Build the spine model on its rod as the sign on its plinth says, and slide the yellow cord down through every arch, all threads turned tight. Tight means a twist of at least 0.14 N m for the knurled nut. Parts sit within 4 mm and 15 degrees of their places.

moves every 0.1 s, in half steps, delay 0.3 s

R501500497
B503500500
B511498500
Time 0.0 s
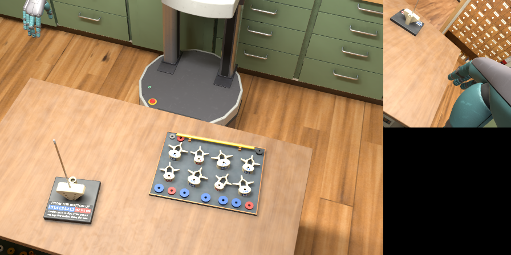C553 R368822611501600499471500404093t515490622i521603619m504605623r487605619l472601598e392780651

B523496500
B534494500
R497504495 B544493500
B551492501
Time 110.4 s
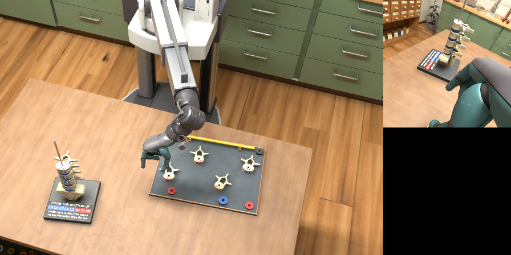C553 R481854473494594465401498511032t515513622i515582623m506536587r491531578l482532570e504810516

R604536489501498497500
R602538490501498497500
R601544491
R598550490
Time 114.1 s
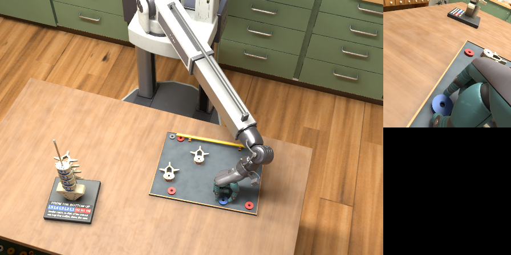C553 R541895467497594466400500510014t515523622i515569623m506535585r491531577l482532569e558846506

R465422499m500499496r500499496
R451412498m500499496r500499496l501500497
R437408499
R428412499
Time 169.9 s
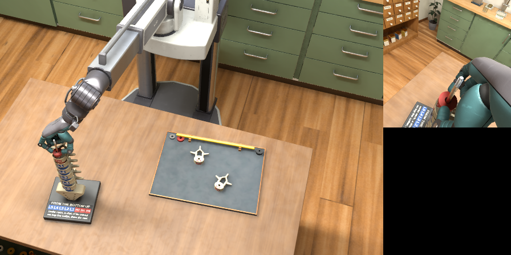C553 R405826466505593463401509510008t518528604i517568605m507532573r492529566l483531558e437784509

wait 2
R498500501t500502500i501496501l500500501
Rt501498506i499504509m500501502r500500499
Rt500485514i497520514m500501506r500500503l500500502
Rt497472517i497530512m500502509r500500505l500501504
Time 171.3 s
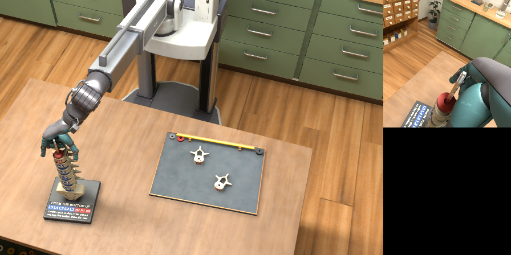C553 R405828466505593463401509510062t517492622i516601619m506536586r491531578l482532569e437786509

R503474546t500511500l500500501
R525480557t500511500i500492502
R559488552t500511500i500492502
R590498534t500509500i500490502
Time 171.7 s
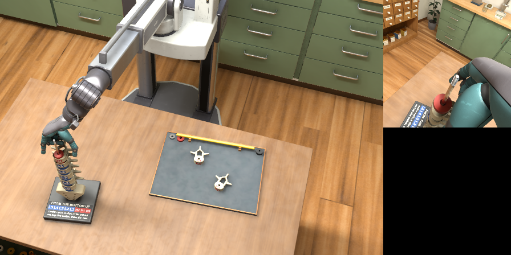C553 R405825469505593463401509510053t515499622i515597620m507536586r491532578l482532570e437783511

R602506514t500503500i500499500
R605518507t500501500i500494501m500499498r500499498l501500499
R603532511500500500500t500493500i500498500m500500501r500500499l500500501
R599542520t500497500i500494500
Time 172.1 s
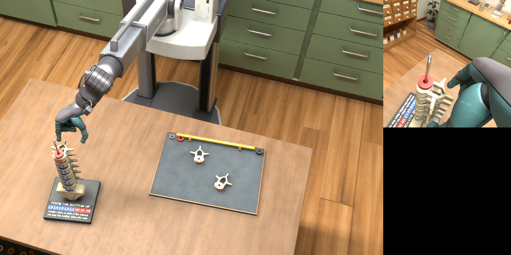C553 R417822479505593463401509510036t515511622i515587623m507536586r491532578l482532570e447781521

R594548525499500503500t500501500i500497500
R591552527
R589554528t500505500
R588556530501500502500i500496500m500500499l501500500
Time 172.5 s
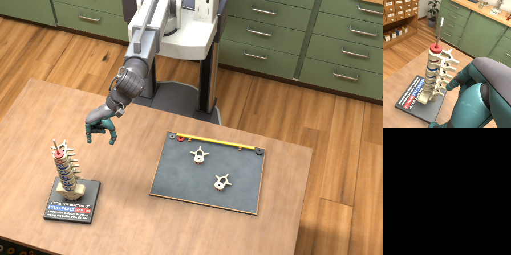C553 R439828481504593463401508510036t515508622i515583623m507536587r491531578l482532570e466787525

R588556530499498503500t500507499i500492500m500498496r500499496l501500497
R587558531499498503500t500501500i500501500m499500500r500499500l500500501
R585558532m500500501
R583560533501500502500t500498500m500501502r500500502l500501502
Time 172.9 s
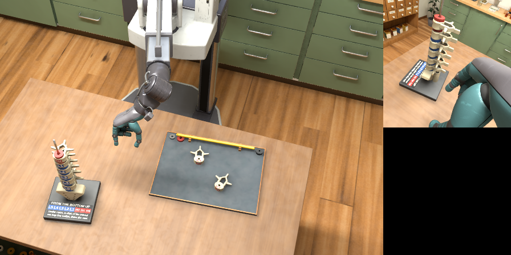C553 R458839487502593462401506510030t515513622i515580623m507536587r491532578l482532570e483797531

R583562533501500502500
R583560533499500503500
R583560533
R583562533501498502500
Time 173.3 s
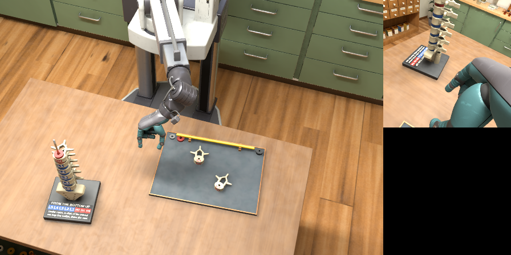C553 R477851494500592462401503509029t515515622i515580623m506536587r491531578l481532571e500808538

R582564532
R579564531500500500500r500500499
R579566531500500500500
R571564529
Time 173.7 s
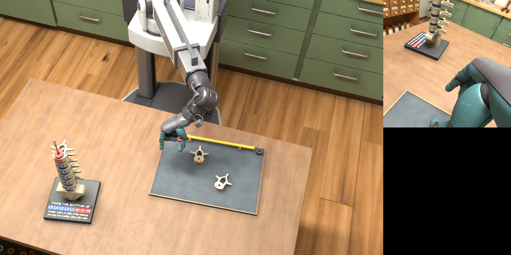C553 R495864501497592461400501509029t515514622i515581623m506536587r491531579l482533570e515820545

R559556524
R545546518
R532534512
R517522506
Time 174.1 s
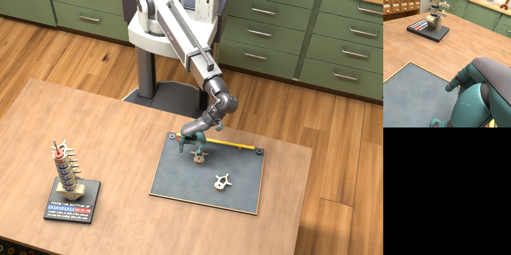C553 R512878507496592461400500509029t515514622i515581623m506536587r491531578l482533570e530832550

hold
hold
hold
hold
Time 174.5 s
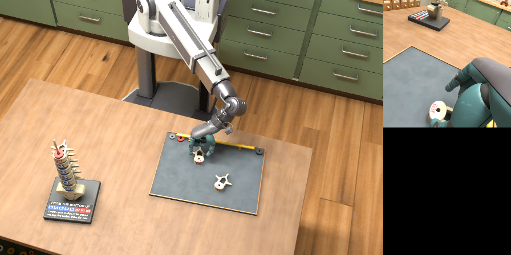C553 R519886510496592461400500509029t515514622i515581623m506536587r491531578l482533570e536838552

R496510498t500501500i500498500
R495522496t500502500i500497500
R495530496500498500500t500507499i500492500m500499497r500499497l501499498
R495532496t500501500i500499500m499500500r500500499l501500500
R498526497t500503500i500496500m500500499
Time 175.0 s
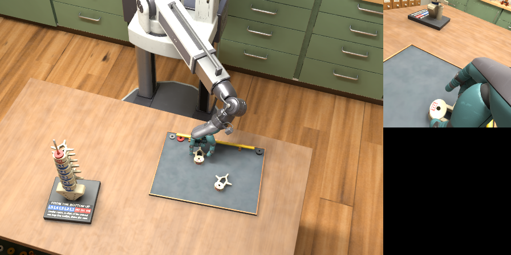C553 R519887510497592461400500509029t515514622i515581623m506536587r491531578l482533570e536838552

R499518498t500498501i500503500m500501502r500501501
Rl500500501
R497502499l500500501
Rt500499500
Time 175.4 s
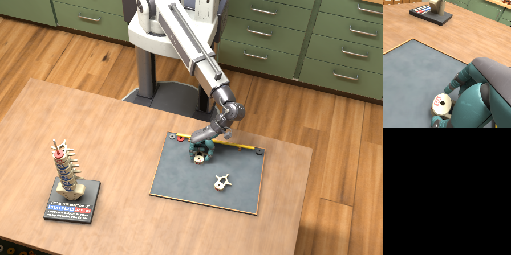C553 R519893510497592461400500508023t515518622i516576623m506536586r492531577l482532569e536844551

hold
Rt500502500i500499500
Rt500505500i500495500
hold
Rt500504500
Rt500504500i500494500
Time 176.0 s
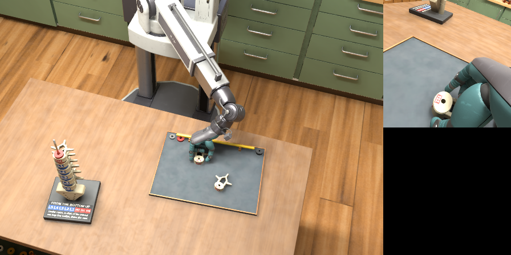C553 R519894510497592461400500508026t515517622i516578623m506537587r492532578l482532570e536845551

hold
Rt500503499i500496500m500500499
Rt500508498i500492499m500498496r500499496l501500498
R497498499t501511497i501490499l502499496
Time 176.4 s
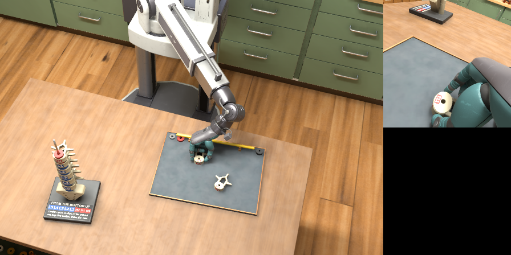C553 R519894510497592461400500508019t515521622i516574623m506537587r492532578l482532570e536845551

R497488499i501490498m500498496r500499496
R496474498t501514497i502487498m500498496r500499496l502499496
R491456496m500498496r500499496l501499496
R483440494m500499496r500499496
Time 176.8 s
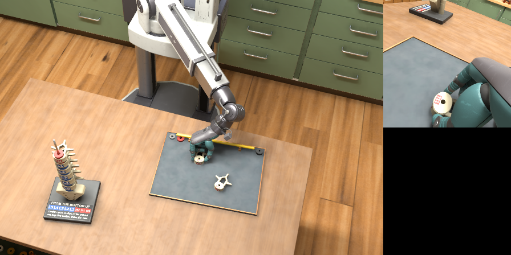C553 R519894510497592461400500508017t515522622i515572623m506535584r492531576l482532568e536845551

R470422487t500509498i500490499m500499496r500499496l501499496
R456410483t500506499i500493499m500499496r500499496l501500497
R445408480t500508498i500491499m500499496r500499496
R438410475t501509498i501490499m500500497
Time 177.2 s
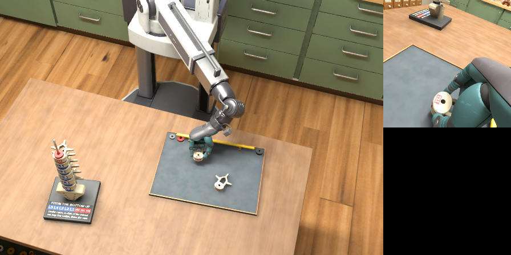C553 R518885509497592461400500508015t515523622i516572623m506533580r492530572l483530563e534837551

R431414472501502502500t501511498i501489499m500500497r500500497l500501500
R427418472t501512497i502488498m500500497r500500497l500501499
R424422472t501513497i502487498m500500497r500500496l500501498
R421424471500500500500i502487498m500500497
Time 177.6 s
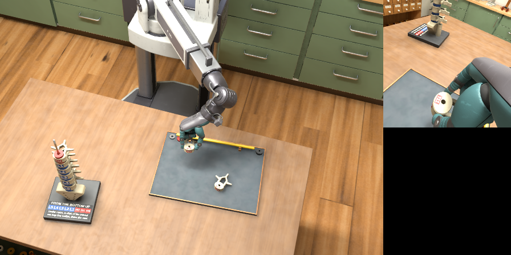C553 R507866505497592461400501508015t515522622i515572623m507533575r492529569l483530560e526822548

R421428469r500500496
R418430468m500500498
R417432467501502502500
R415434468
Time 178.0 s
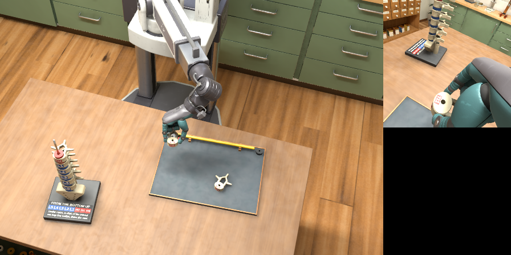C553 R492849500497593462400500509015t515522622i515571623m507533572r492529566l483531558e513807543

R414434466
R413436469
R412438467500500500500
R412438467
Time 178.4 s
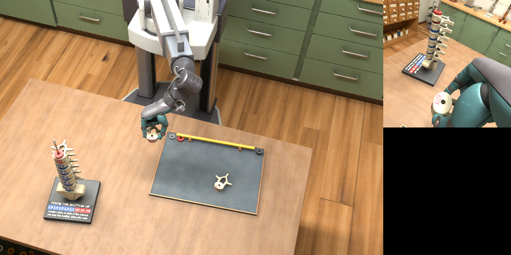C553 R475835493497593463400500509015t515522622i515571623m507533570r492529564l483531557e499795537

R411440465501502502500
R410440466
R407444465
R407446465500500500500
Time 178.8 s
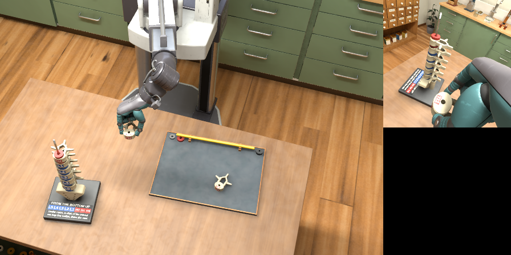C553 R457822487497593463400501509015t515522622i515571623m507533570r492529564l483531557e484784530

R406450464
R404454465
R401460464t501512497i501488498l501500500
R401468464t501513497i502487498
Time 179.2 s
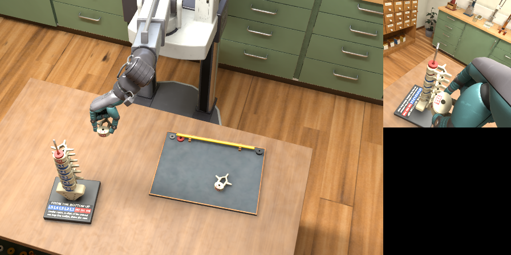C553 R438810480497593464400500510015t515522622i515571623m507533570r492529564l483531557e469773522

R411478465
R424488472
R445498480i501487498
R463502487t501511498i501489499
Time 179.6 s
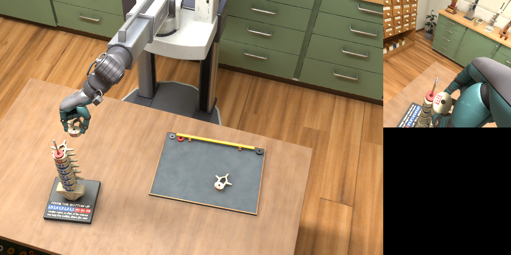C553 R418801473497593464400501509015t515522622i515571623m507533570r492529564l483531557e451765514

R480502493t500508498i500492499m500500501r499500499l501500502
R492502498t501507498i501493499m500500504r499501501l501500504
Rm500500505r499501503l500500505
Rm500501505r499501503
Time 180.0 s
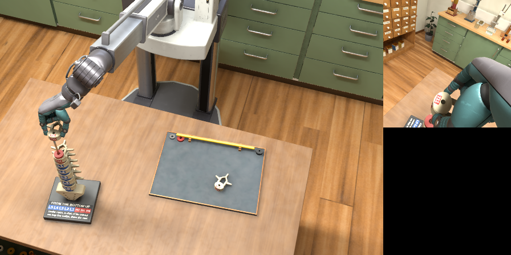C553 R406800468497593464400500509015t515522622i515571623m507533570r492529564l483531557e440763509

Rm500501504r500500502l501500504
hold
R499504498503500501500
R499510498506502503500
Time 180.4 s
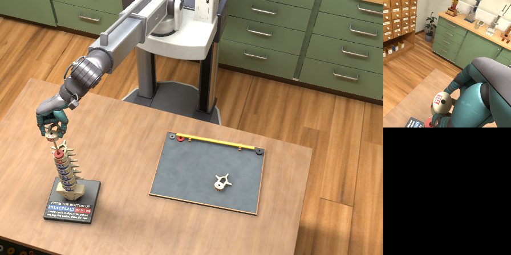C553 R405800468497593464400500510016t515522622i515572623m507533575r492530568l482531560e440764509

R500512500505502504500
R500512500504500502500
R500510500
R499510498
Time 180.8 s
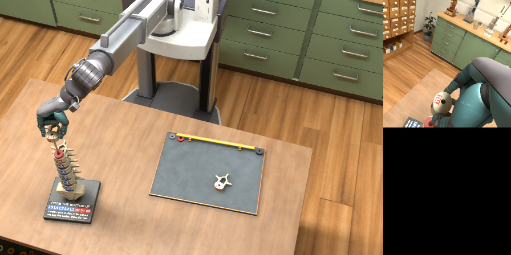C553 R405801468495594466401498510016t515522622i515572623m507534577r492529569l483531562e440764508

R497512499
R497514499
R498520501
R498528501
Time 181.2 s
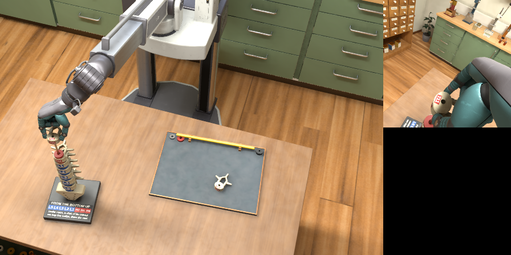C553 R405804468494594467401498510016t515522622i515572623m507534577r492530569l483531562e441767508

R497540499
R497552499
R499556498
R500550500
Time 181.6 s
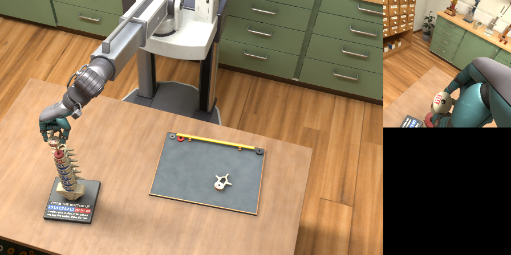C553 R405809468494594467401498510016t515522622i515572623m507534577r492530569l483531562e441770508

R498532501
R498518501
R497508499
hold
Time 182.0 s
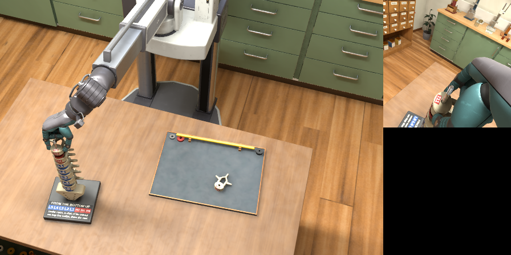C553 R405819468494594467401498510016t515522622i515572623m507534577r492530569l483531562e441780508

R498500501
hold
hold
R499500498t500506500i500495500m500500501r499500500l500500502
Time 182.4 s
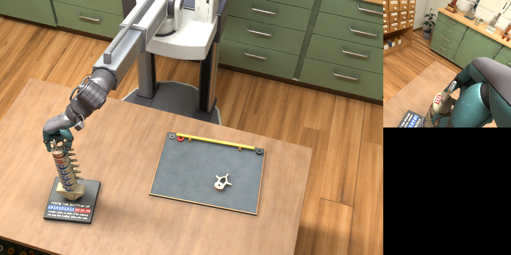C553 R405821468494594467401498510016t515522622i515572623m507534577r492530569l483531562e441782508

Rt500498501i499505500m500500502
Rt500487502i500518499m500501503r499500502
Rt500475501i500525497m500501503r500501503l500501505
Rt500472499m500501503r500502505l500501506
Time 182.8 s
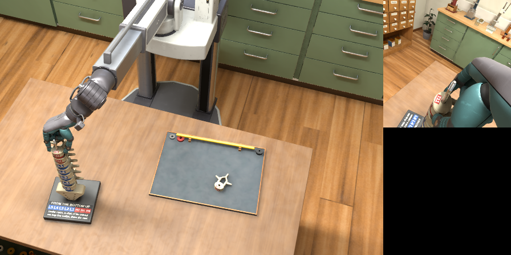C553 R405821468494594467401498510016t515522622i515573623m507533577r492530570l483531562e441782508

Ri500517496m499502507r500502504l500501506
Rt500489498r500501503l500501505
Ri501505498r500500502l500501502
Rl500501502
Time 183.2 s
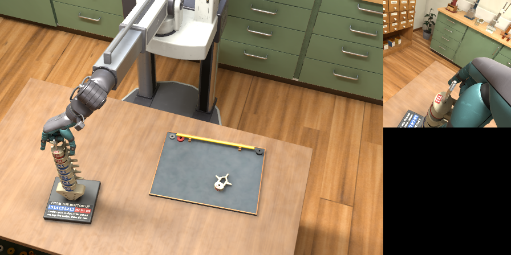C553 R405821468494594467401498510053t515497623i515596621m507534581r492531575l482531567e441782508

R499494503t500504500i500496501
R503482510t500508500i500493502
R517476518t500511500i499490503
R536476530t500510499i500490502
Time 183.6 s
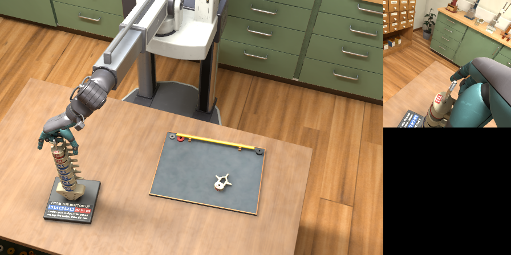C553 R405821468494594467401498510064t515491622i516603618m506536587r492531578l482532570e441782508

R558486541500498500500t500510494i500489495
R578500548501494502500t500512488i500489489
R590514550505488504500t500510487i501489484
R592524549507482505500t501510489i501490488
